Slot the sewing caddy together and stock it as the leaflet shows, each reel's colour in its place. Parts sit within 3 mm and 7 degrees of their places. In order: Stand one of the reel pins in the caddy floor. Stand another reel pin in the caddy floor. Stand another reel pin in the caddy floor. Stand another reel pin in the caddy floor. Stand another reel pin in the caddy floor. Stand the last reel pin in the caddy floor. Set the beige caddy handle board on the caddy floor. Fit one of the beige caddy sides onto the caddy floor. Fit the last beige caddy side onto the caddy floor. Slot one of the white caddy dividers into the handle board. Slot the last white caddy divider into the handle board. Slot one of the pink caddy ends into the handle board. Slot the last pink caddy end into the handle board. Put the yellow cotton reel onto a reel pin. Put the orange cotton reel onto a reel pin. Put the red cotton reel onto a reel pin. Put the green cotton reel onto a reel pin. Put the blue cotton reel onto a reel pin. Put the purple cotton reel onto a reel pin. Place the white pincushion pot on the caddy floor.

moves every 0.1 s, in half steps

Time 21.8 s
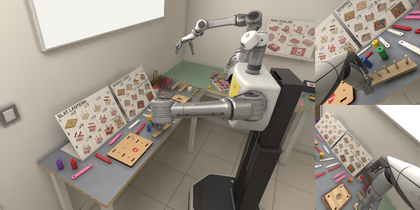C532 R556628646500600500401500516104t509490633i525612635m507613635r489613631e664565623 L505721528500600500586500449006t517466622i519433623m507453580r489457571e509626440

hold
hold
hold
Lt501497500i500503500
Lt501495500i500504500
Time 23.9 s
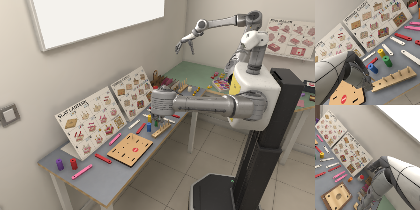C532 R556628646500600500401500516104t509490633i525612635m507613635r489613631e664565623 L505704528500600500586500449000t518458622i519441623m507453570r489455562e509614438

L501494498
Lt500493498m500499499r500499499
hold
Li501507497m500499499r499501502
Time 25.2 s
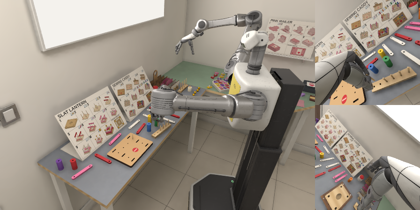C532 R556628646500600500401500516104t509490633i525612635m507613635r489613631e664565623 L505704528500600500586500449000t518457622i519440623m507452568r488456564e509614438

L481500485502500501500
L456504472
L435506458501500502500
L423506448
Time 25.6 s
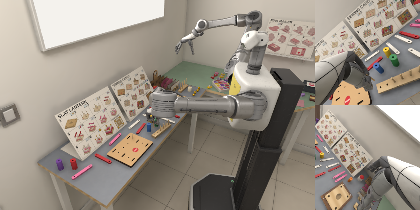C532 R556628646500600500401500516104t509490633i525612635m507613635r489613631e664565623 L498705524500600500586500449000t518457622i519440623m507452568r488456564e510614432

L417508447503500503500
L415510446
L417512447
L417512447503500503500e507502473
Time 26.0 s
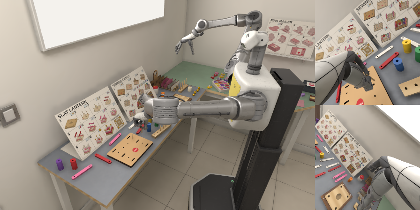C532 R556628646500600500401500516104t509490633i525612635m507613635r489613631e664565623 L479707513498600501586502449000t518457622i519440623m507452568r488456564e512614422

L417516447e506508477
L422518452503500503500e502520484
L440522461e500522492
L462524473501498502500
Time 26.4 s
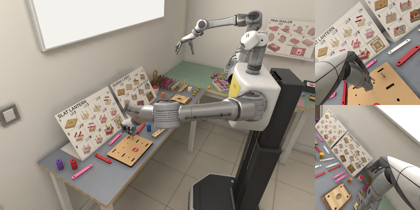C532 R556628646500600500401500516104t509490633i525612635m507613635r489613631e664565623 L460712502497600503586504449000t518457622i519440623m507452568r488456564e513617418

L483514487
L497502495
hold
hold
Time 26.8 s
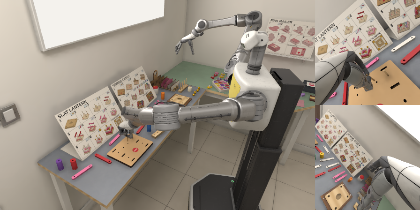C532 R556628646500600500401500516104t509490633i525612635m507613635r489613631e664565623 L458714501497600503586505449000t518457622i519440623m507452568r488456564e512619418

hold
hold
L502512499
L502524499502500501500
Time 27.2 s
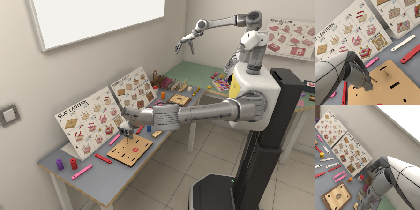C532 R556628646500600500401500516104t509490633i525612635m507613635r489613631e664565623 L458716501496600503586505449000t518457622i519440623m507452568r488456564e512619419

L502524499
L503516497
L502508499
hold
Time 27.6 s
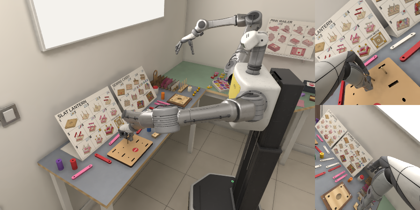C532 R556628646500600500401500516104t509490633i525612635m507613635r489613631e664565623 L458719501496600504586505449000t518457622i519440623m507452568r488456564e512622419

L502498499
hold
hold
L503506497
L502514499
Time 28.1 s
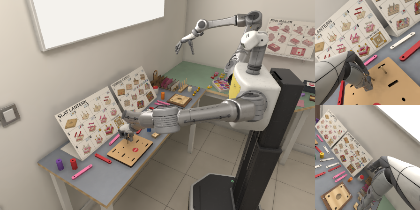C532 R556628646500600500401500516104t509490633i525612635m507613635r489613631e664565623 L458720501496600504586505449000t518457622i519440623m507452568r488456564e512623419

L502512499
hold
hold
hold
Lt501497499i501504498r500501500
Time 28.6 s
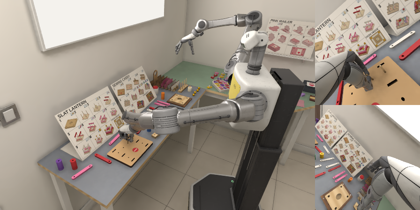C532 R556628646500600500401500516104t509490633i525612635m507613635r489613631e664565623 L458721501496600504586505449000t518458622i519440623m507452568r488456564e512624419

Lt500499500i500501500r500500501
Lt500501500i500499500r500499500
Lr500499500
Lt500501499i500499499
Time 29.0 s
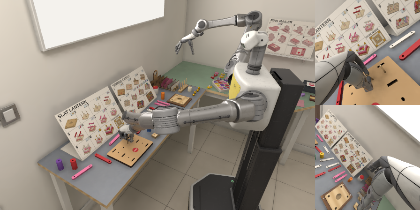C532 R556628646500600500401500516104t509490633i525612635m507613635r489613631e664565623 L458721501496600504586505449000t518459622i519439624m507452568r488456565e512624419

Lt500501500
Lt499505500i499495500m500500501
Lt499506500i499495500m500501506r501501503
Lr501501505
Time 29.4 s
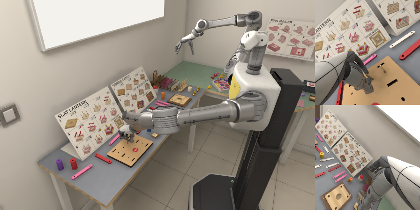C532 R556628646500600500401500516104t509490633i525612635m507613635r489613631e664565623 L458721501496600504586505449005t517464622i518434623m507453572r489456566e512624419

Li500499500m500500507r501501505
Lm499500506
Lm500500502r500500502
Lm500500502
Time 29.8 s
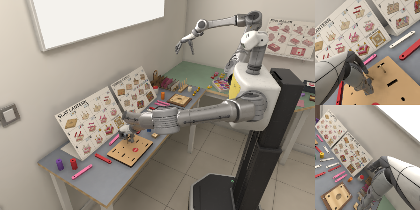C532 R556628646500600500401500516104t509490633i525612635m507613635r489613631e664565623 L458721501496600504586505449007t517465622i518433623m507453577r489457571e512624419

Lm500500502
hold
Lm500500502
hold
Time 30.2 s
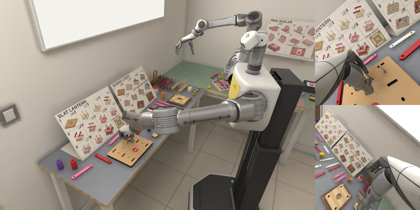C532 R556628646500600500401500516104t509490633i525612635m507613635r489613631e664565623 L458721501496600504586505449006t517466622i518433623m507453580r489457571e512624419

hold
hold
hold
hold
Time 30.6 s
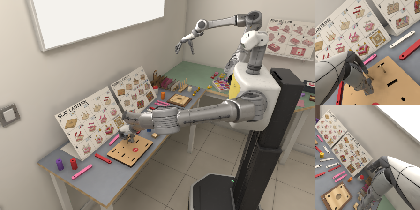C532 R556628646500600500401500516104t509490633i525612635m507613635r489613631e664565623 L458721501496600504586505449006t517466622i518433623m507453580r489457571e512624419

hold
hold
hold
hold
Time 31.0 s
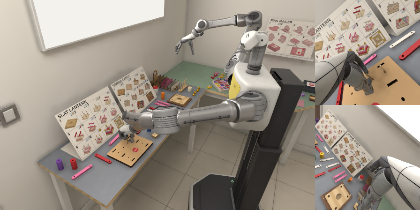C532 R556628646500600500401500516104t509490633i525612635m507613635r489613631e664565623 L458721501496600504586505449006t517466622i518433623m507453580r489457571e512624419

hold
hold
hold
hold
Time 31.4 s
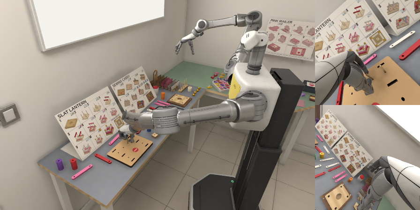C532 R556628646500600500401500516104t509490633i525612635m507613635r489613631e664565623 L458721501496600504586505449006t517466622i518433623m507453580r489457571e512624419

hold
hold
hold
hold
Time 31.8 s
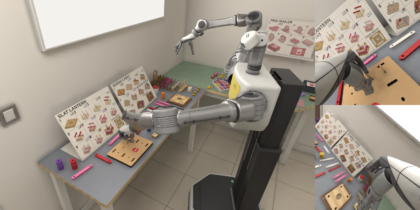C532 R556628646500600500401500516104t509490633i525612635m507613635r489613631e664565623 L458721501496600504586505449006t517466622i518433623m507453580r489457571e512624419

hold
L502478499
L504460499
L517458507
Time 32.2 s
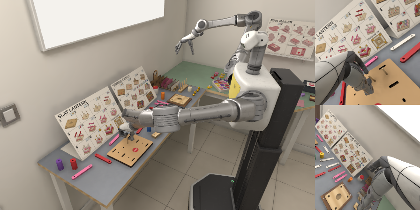C532 R556628646500600500401500516104t509490633i525612635m507613635r489613631e664565623 L459716501496600504586505449006t517466622i518433623m507453580r489457571e512621418

L532468519
L551476532498500499500
L569478543
L580484550499502498500
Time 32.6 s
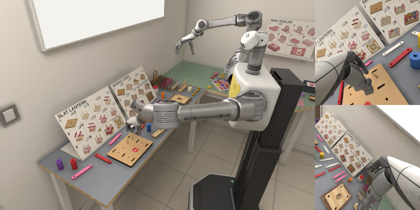C532 R556628646500600500401500516104t509490633i525612635m507613635r489613631e664565623 L468711507496600503586505449006t517466622i518433623m507453580r489457571e512618420

L585488554499502498500
L586492552497500497500
L586492552
L586496552499500498500e491498558
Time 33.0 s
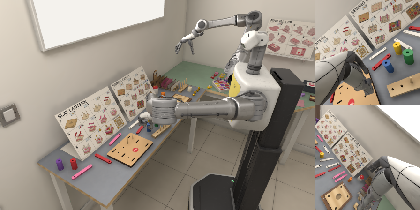C532 R556628646500600500401500516104t509490633i525612635m507613635r489613631e664565623 L489709520498600502586503449006t517466622i518433623m507453580r489457571e510618428

L584500551499500498500e491502564
L582502551497500497500e492516560
L576506547e494520561
L561514537
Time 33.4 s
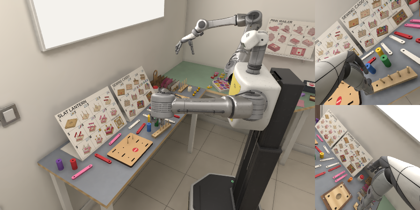C532 R556628646500600500401500516104t509490633i525612635m507613635r489613631e664564623 L506711531499600500586501449006t517466622i518433623m507453580r489457571e509620441

L541518523
L520510510
hold
hold
